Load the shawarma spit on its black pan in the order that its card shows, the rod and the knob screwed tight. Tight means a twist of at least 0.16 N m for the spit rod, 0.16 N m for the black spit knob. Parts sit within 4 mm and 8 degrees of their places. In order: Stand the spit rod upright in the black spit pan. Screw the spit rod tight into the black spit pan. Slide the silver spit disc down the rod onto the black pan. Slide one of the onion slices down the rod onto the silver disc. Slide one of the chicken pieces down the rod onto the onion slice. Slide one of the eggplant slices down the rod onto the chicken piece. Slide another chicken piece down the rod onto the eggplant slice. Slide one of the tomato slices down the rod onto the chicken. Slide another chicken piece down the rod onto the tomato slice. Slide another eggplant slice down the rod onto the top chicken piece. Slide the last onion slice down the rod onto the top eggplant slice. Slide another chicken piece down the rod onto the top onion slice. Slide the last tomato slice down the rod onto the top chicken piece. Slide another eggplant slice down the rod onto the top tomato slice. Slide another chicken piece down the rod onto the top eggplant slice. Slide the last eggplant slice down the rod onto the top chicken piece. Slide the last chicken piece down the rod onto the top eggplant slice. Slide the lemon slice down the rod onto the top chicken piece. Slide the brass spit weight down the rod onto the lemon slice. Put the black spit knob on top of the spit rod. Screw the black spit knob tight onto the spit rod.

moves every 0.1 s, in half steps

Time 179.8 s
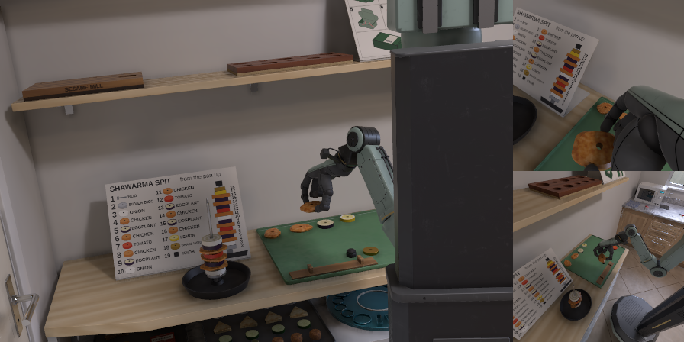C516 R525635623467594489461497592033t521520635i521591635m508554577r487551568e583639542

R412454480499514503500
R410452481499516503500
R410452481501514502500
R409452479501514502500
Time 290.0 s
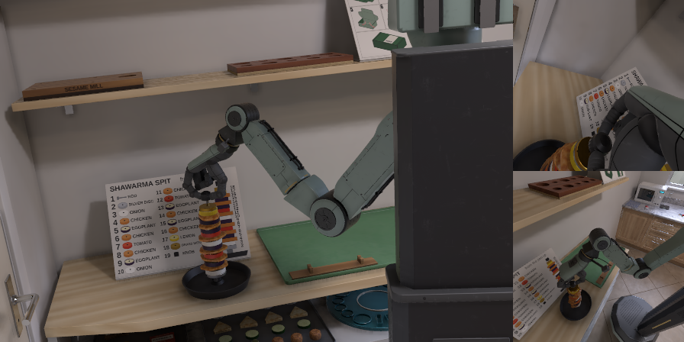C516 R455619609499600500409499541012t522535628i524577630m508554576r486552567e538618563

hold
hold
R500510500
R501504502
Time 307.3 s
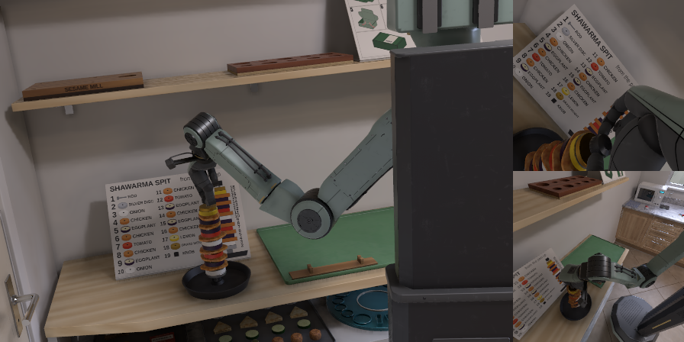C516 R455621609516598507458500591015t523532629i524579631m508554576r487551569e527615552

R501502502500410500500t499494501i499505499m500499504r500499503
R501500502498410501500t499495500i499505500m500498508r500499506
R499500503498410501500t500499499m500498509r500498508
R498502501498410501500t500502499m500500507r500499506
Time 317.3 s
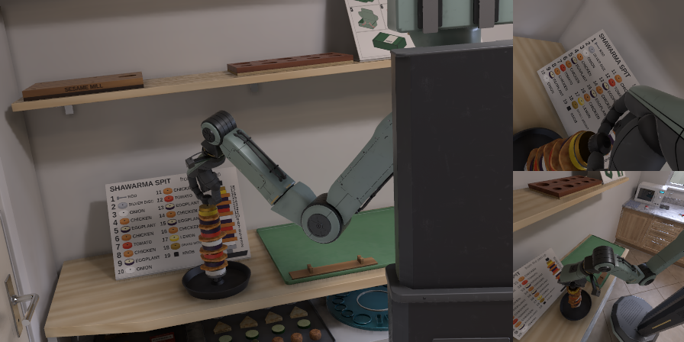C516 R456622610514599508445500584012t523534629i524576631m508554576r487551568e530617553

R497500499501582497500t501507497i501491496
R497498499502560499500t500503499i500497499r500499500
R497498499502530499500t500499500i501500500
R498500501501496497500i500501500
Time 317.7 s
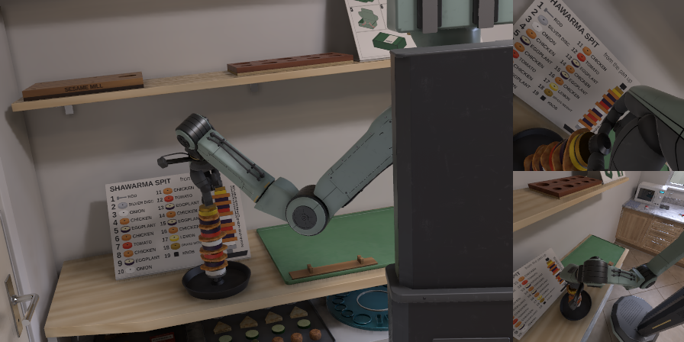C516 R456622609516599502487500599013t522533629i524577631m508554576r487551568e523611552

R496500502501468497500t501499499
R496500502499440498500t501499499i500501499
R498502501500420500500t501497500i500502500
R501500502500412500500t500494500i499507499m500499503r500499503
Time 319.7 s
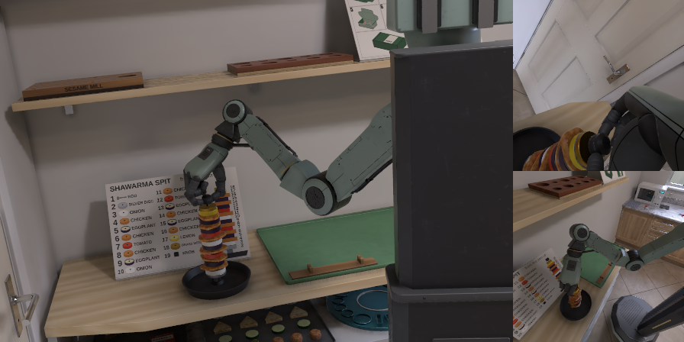C516 R453622609489598514422500438013t522533628i523576630m508552588r487549578e535609575

R502498499500536500500m500500496r500500496
R502498499500562500500t501509497i502489496m500500496r500500497
R500500500500578500500m500500496r500500497
R502500499500584500500m500500496r500500497
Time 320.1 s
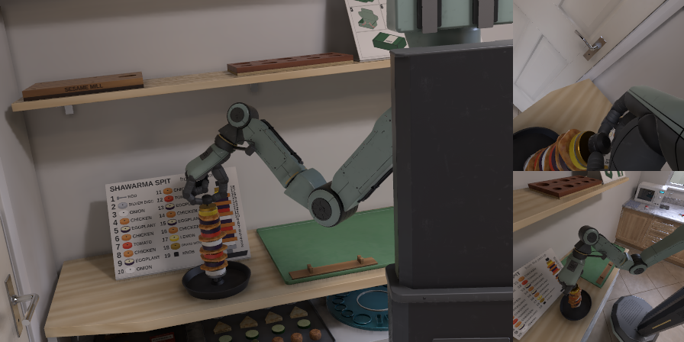C516 R454622610496599516403500476011t523534629i524576630m508552583r487549573e538615568

R502500499500586500500m500500496r500501497
R500500500502586499500
R499500498502584499500m500500497r500501497
R499500498502584499500
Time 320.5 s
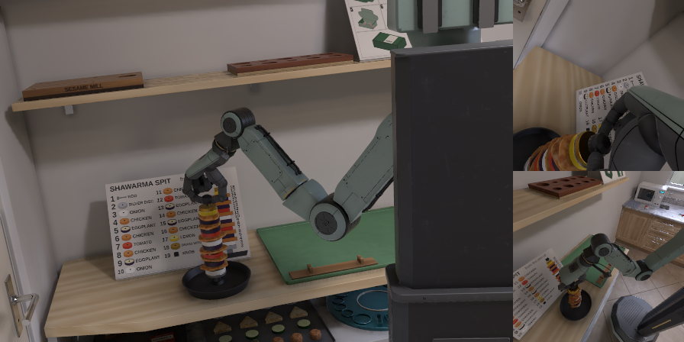C516 R455622610506599515409500540011t523534629i524576631m508552579r487550570e537619559

R499500498502584499500m500501498r500501498
R499500498501586497500
R499500498501586497500m500501498r499502499
R497500499501586497500
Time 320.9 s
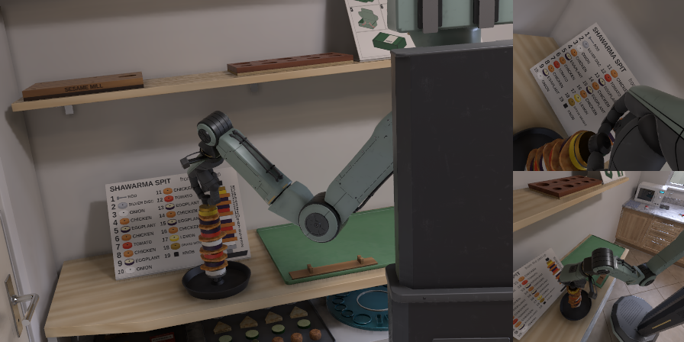C516 R456622609514599507452500588012t522534629i524576631m508553576r487551568e529616553

R497500499501574497500t501505498i501494498m500501500r500500499
R497500499501546497500t500501500i500499500m500500501r501499501
R498500501501512497500t500499500i500501500
R498500501501480497500
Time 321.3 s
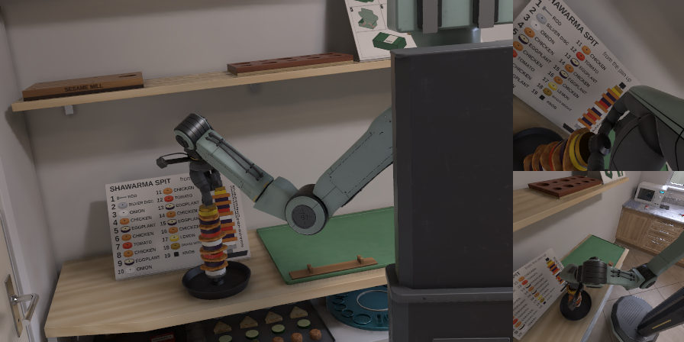C516 R456622609517599502486500599013t522533630i523577631m508554576r487551568e523611552

R496502502500452500500t501499499i500500499
R497502503500428500500t501499499i500501499
R501500502500414500500t501495500i500504500
R501500502500412500500t499494500i499507500m500499506r500498505
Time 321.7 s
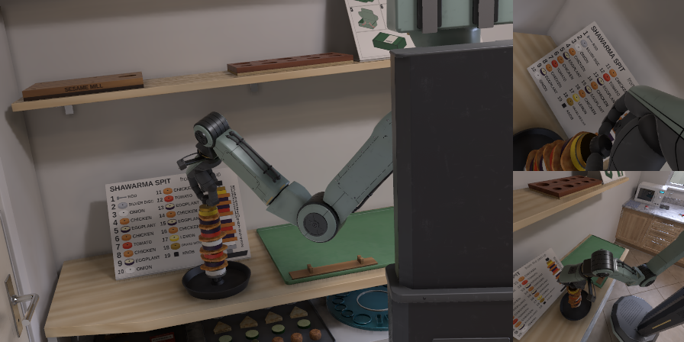C516 R455622609514598511440500580017t523531629i523579630m508554577r487551569e531617553

R501502502500410500500i499505500m500498509r500498507
R499502503498410501500t499500500m500498509r500498508
R498500501498412501500t500503500m500500507r500500506
R499498498498412501500
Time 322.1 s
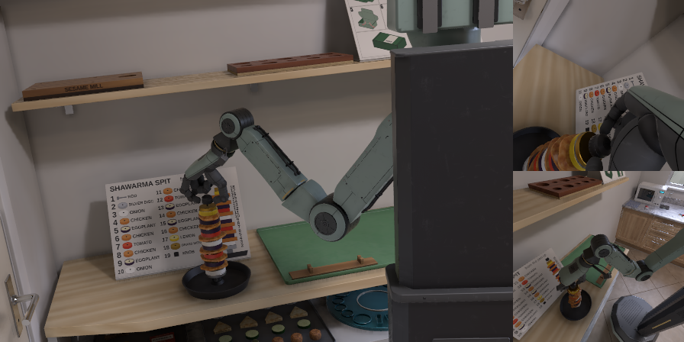C516 R455622610505598518403500525021t522528629i522584631m508551587r487548577e538619560

R500500500498412501500r500500502
R500502500498410501500m499500501
R498500501498412501500i500498500
R500498500496428502500t500504500i501495500m500500501
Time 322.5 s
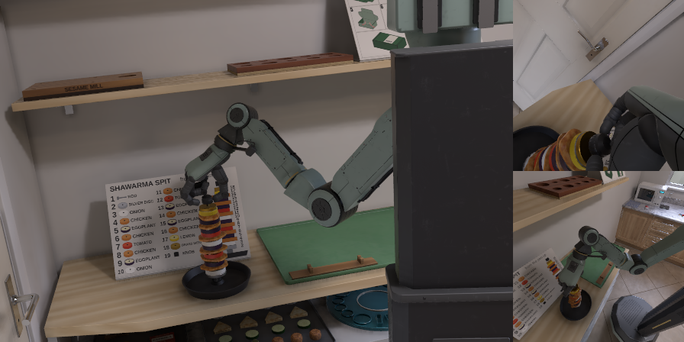C516 R454622610493598517409501458019t522529629i523584631m508552589r487548579e537613571

R500498500496446500500t500504500
R500500500497470499500t500504500i501495500
Rt500498500i500495500
Ri500495500
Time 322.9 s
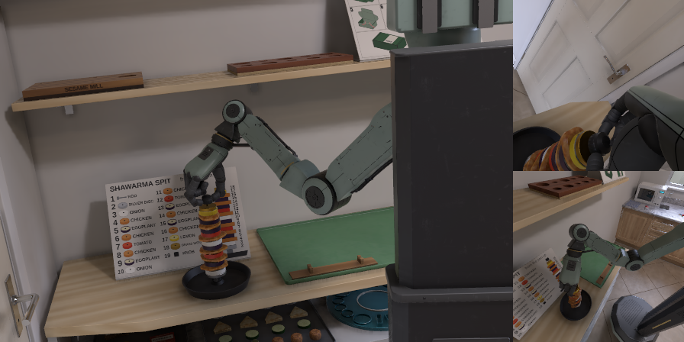C516 R454622610489598513423500437014t522532629i524578631m508552590r487548579e535609576

R499498498500500500500t500500499i500499499
R500500500t500506498i501495497m500500497r499500498
R503500501500510500500t501512496i502490495m500499496r500500496
R503498501500526500500t502517494i503485493
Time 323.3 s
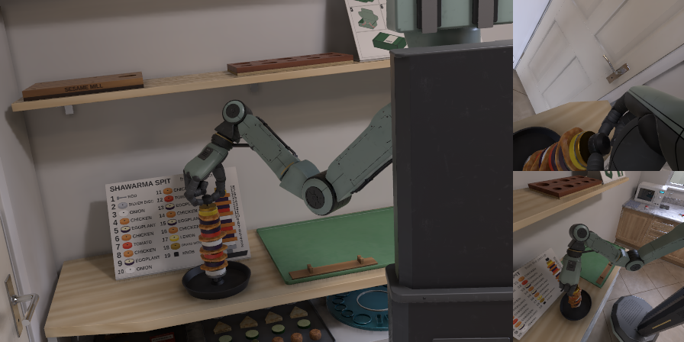C516 R453622610489598514421500439012t522533628i524576630m508552587r486548577e535609575

R503498501500548500500m500500496r500500496
R504498500500570500500t502517493i503483492m500500496r500500497
R504498498500582500500m500500496r500500497
R504498498500580500500m500500496r500501497
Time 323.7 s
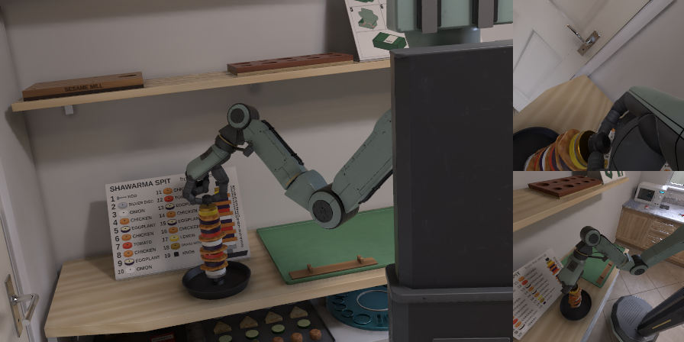C516 R454622610497599516401500484010t523534628i524576630m508552582r487548573e538616567

R503498497503558501500m500500496r500501497
R501498497503532501500
R501498497502512499500m500501497r500501497
hold
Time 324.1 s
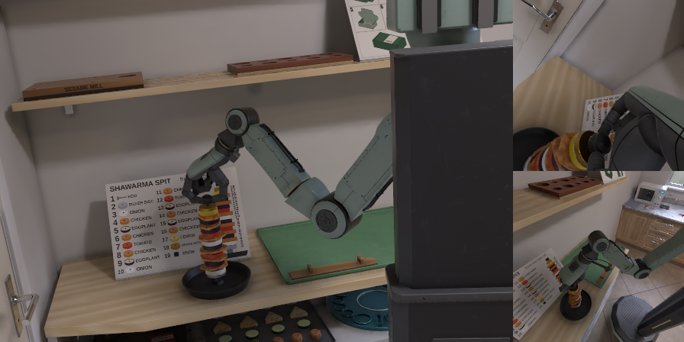C516 R455622610502599517401499513010t522535628i524576631m508552578r487550570e539619562

hold
R501498497500516500500m500502498r499502499
R501498497500532500500
R501498497500536500500
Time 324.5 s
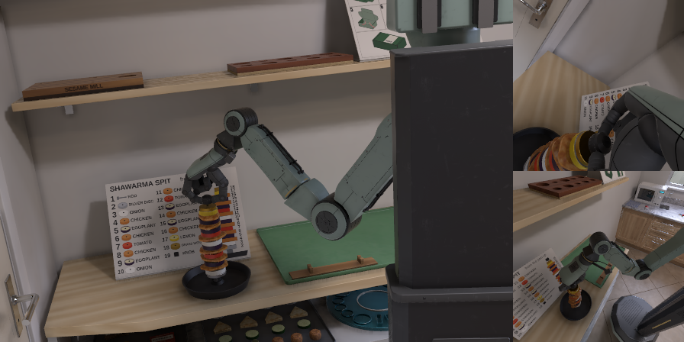C516 R455622610504599517403500525011t521535628i524576631m508554576r486552567e538619560

R501498497500534500500
R500498500502522499500
hold
hold
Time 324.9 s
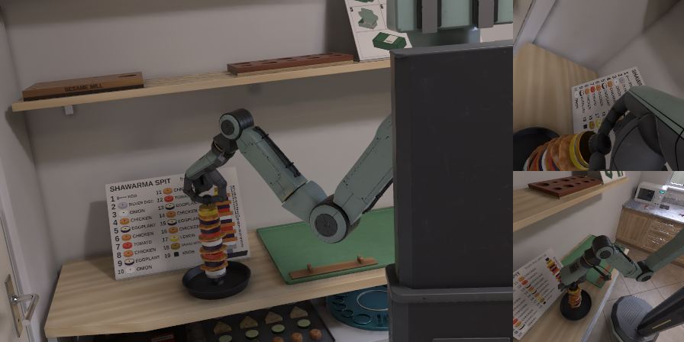C516 R455622610506598516408499540012t520535629i524576630m508555575r486552567e537620558

R501498497500516500500
R501498497500532500500
R499498498499536498500
R498498496499534498500
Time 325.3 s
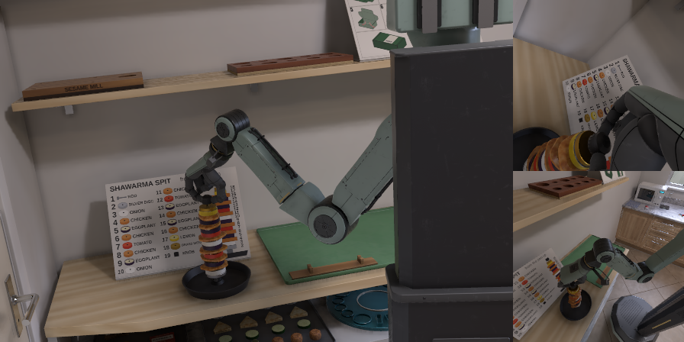C516 R456622610509599514417500556011t519535629i524576630m508555575r486552567e536619556

R498498496500522500500
hold
Rt507516493
hold
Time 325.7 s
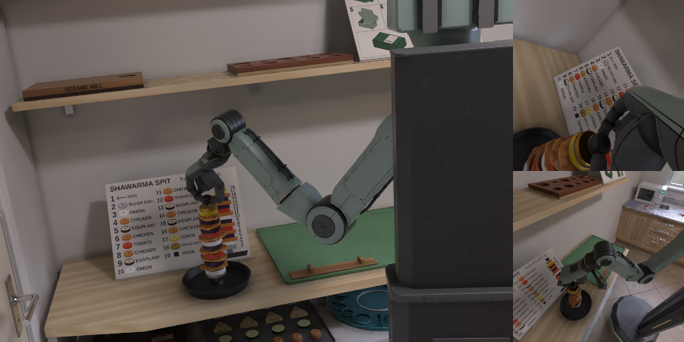C516 R456622610510599513423500563011t519535629i524576630m508555575r486552567e535619555

R498498496502504499500
R498498496500520500500
R498498496499534498500
R498498496499540498500
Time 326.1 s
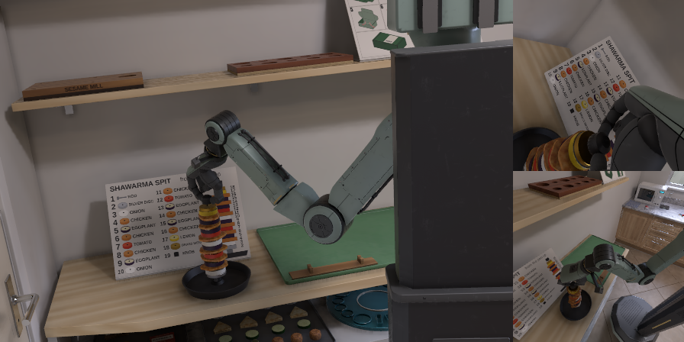C516 R456622610513599511434500575011t518535629i524576630m508555575r486552567e533618554

R498500494500542500500t508516492
R498500494502544499500
R496498495501540497500
R496498495499524498500
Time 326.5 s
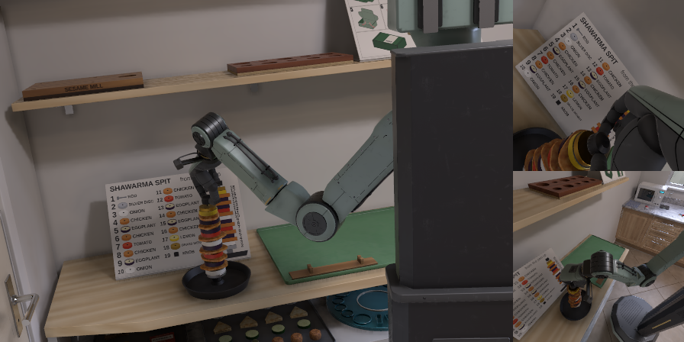C516 R456622610515599507458500591011t518535629i524576630m508555575r486552567e528616552

R496500495499510498500
Rt509517492i502484493
R494498496
R494498496500504500500
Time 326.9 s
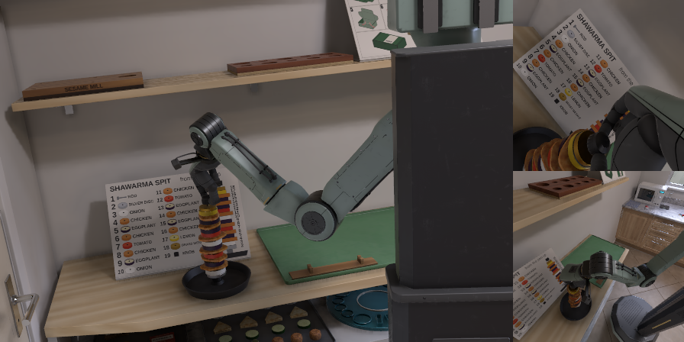C516 R457622609515599507460500592011t518535629i524576630m508555575r486552567e528615552

R494498496500520500500
R494498496499536498500t510517492
R491500495501544497500
R491500495501542497500
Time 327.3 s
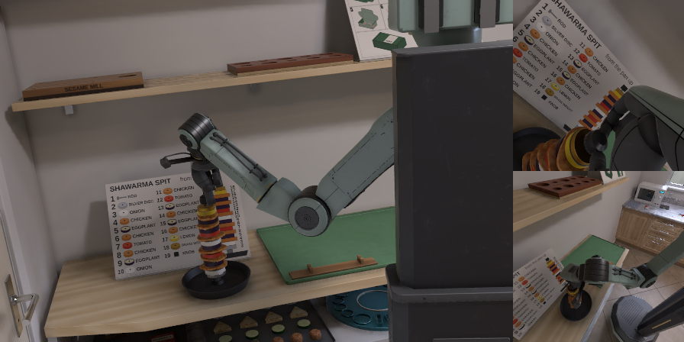C516 R457622609517599503485500599009t520536628i524573629m508555575r486552567e524612552

R491502495500526500500
R492502501
Ri502489495
Rt504517493i501491497
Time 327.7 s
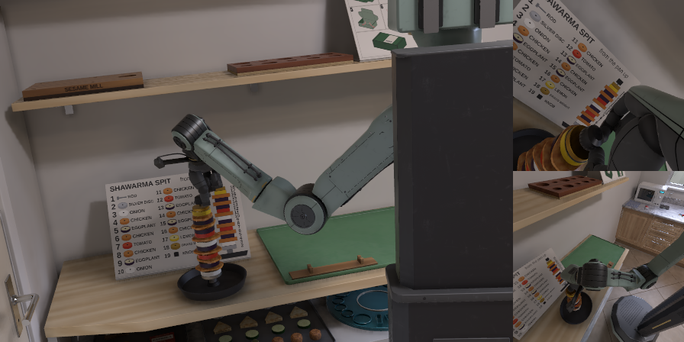C516 R456622608516599502492500600002t525540627i525567627m508555575r486552567e522610551

Ri501491498
hold
Rt503515494i502491497
R497504503t502506497i501497498
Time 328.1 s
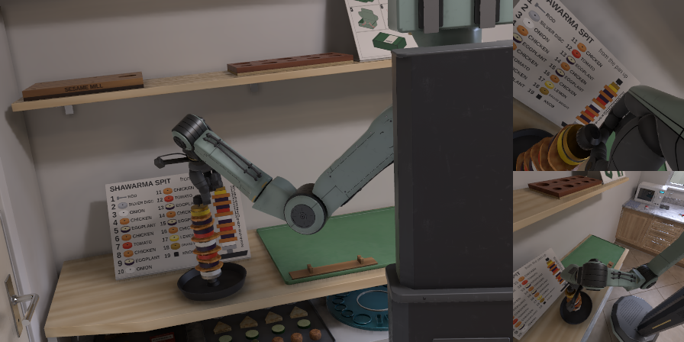C516 R456622608516599502492499600000t524546625i526562627m508554575r486552567e522610551

R497502499t500498501i499501501
R497504493t500497501i499502501
R496504491t501500501
R496502491499500498500t503501500i500501500
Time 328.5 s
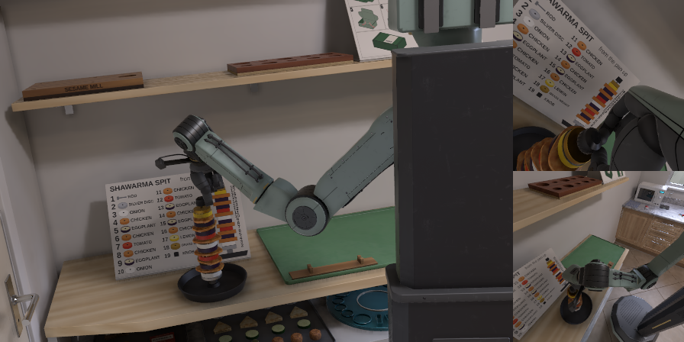C516 R457622606516599502493500600000t521542627i525564628m508554575r486552567e522611551

R494502492t504500500i500502500
R493500492t505496500i500505500
R493498494t505491501i498510500m500500502r500499501
R493490494504496505500t505485502i498516501m500499506r500498506
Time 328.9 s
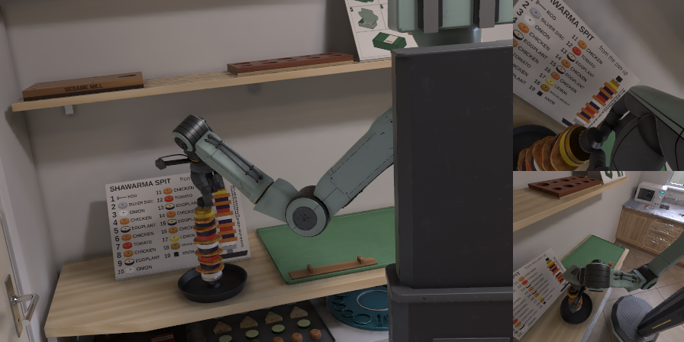C516 R457622606516599502492499600009t523535628i524572628m508554576r486551568e522611550

R496480495510490513500t504483501i497516501m500499507r501497508
R503474497513484521500t501482500i498514501m500500507r501497508
R510474498514480524500t495489507i498511504m500500507r501499506
R528478504514480524500t494492513i497510509m500499506r500500504
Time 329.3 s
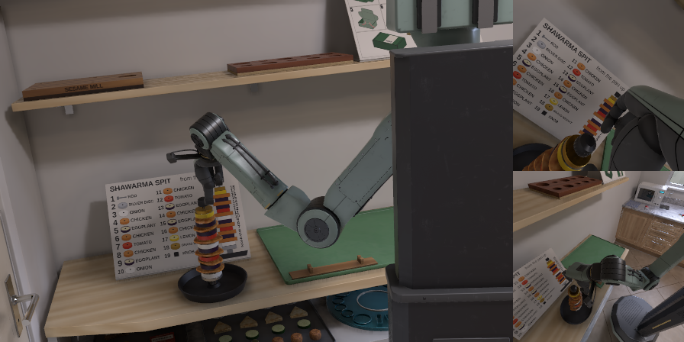C516 R457616605499599513480487597036t523516633i522590632m508553586r487548578e529617547

R547484509512482525500t495497511i498504507m500499505
R570492512510482524500t496500505i499504506
R589496518510480524500t498502499r500500501
R598498523510480524500t499502498
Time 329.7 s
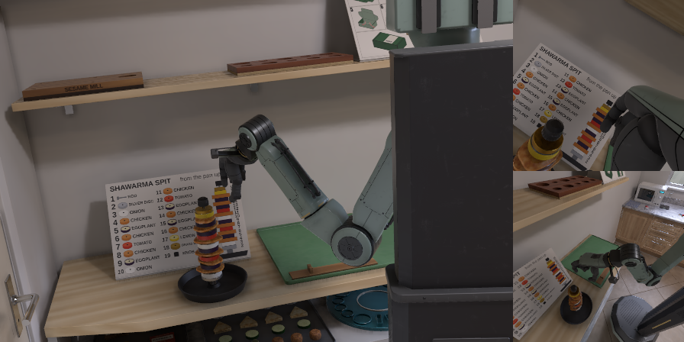C516 R473614609478596519470474592039t519516640i520595640m508553589r487549579e548629546

R598498523510480524500t501501498
R578498516508484519500
R551500509503488514500
R526502505
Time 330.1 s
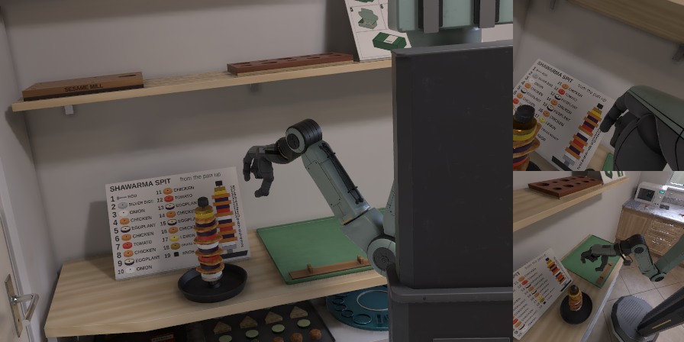C516 R487613612463591520463466587038t519517639i520596640m508553589r487549580e568636542

hold
hold
R500500500500500500500
hold
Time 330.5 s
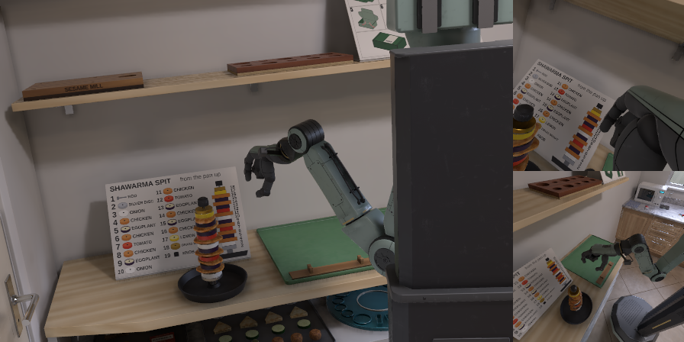C516 R488613612463591520463466587038t519517639i520596640m508553589r487549580e569637542

hold
hold
hold
hold
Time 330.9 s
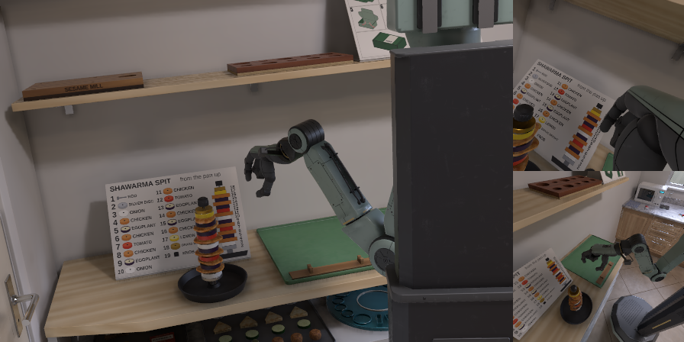C516 R488613612463591520463466587038t519517639i520596640m508553589r487549580e569637541

hold
R500500500
hold
hold
